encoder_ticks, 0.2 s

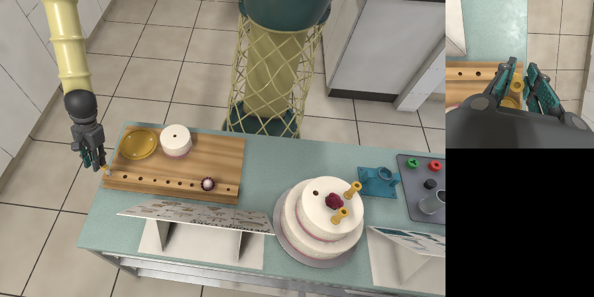R joints 120 45 10 91 102 22 -135, 793 -561 166, 31 -7 -95, -22 -97 0, 24. Torso joints 831. Camera 1182 -50 991, -53 -10 -84, -18 98 -1
3411,2557,2167,3078,3214,2298,514,24,831

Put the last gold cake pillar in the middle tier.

3445,2561,2160,3092,3230,2317,498,14,833
